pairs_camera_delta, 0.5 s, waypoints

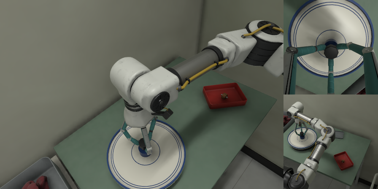R 9 165 624, 11 70 71, -65 59 -47, 32, tips 0 -21 199, 20 12 199, -20 12 199. Base. Camera 667, -11 -70 -71

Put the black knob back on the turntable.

position x=-1 y=+0 z=+0 rotation rx=+7.8 ry=+49.8 rz=+50.7 grip=-15 thumb thumb_x=+0 thumb_y=+12 thumb_z=-3 index index_x=-16 index_y=-8 index_z=-6 middle middle_x=+15 middle_y=-11 middle_z=-5 | base forward=+0 left=+0 turn_left=+0.0
